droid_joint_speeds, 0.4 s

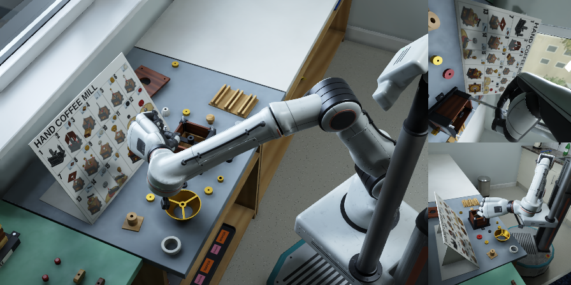R joints -67 25 87 -102 101 5, 509 393 208, 39 -82 -42, 90 44 -1, 0, tips 24 53 155, 26 75 157, 9 64 89, -15 60 80, -31 59 73. Torso joints 346. Base. Camera -440 980 1389, 52 -42 -74, -63 -78 -1

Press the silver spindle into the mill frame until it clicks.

[0.29, -0.37, 0.57, 0.05, -0.40, 0.26, 1.00, 0.000, 0.000, 0.000, 0.000, 0.000, 0.000, 0.000, 0.000, 0.000, 0.000, 0.000, 0.000, 0.000, 0.000, 0.000, 0.000, 0.000, 0.000, 0.000]
